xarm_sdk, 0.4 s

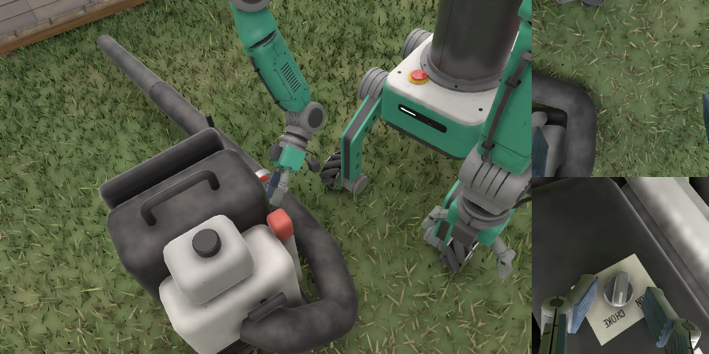R 482 -180 227, 85 22 -48, 19 73 66, 42. L 410 236 405, 0 0 -100, 0 100 0, 116. Base. Camera 807 313 1114, -33 -50 -80, -70 70 -15
right.set_servo_cartesian([482.0, -179.8, 227.4, 126.3, 35.5, 127.3])
right.set_gripper_position(305)
left.set_servo_cartesian([409.9, 235.8, 405.0, 180.0, -0.1, -180.0])
left.set_gripper_position(850)
base.move(0.0, 0.0, 0.0)

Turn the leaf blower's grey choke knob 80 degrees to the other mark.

right.set_servo_cartesian([468.6, -183.8, 235.2, 126.3, 35.4, 127.4])
right.set_gripper_position(714)
left.set_servo_cartesian([410.0, 236.0, 404.7, 180.0, -0.1, -180.0])
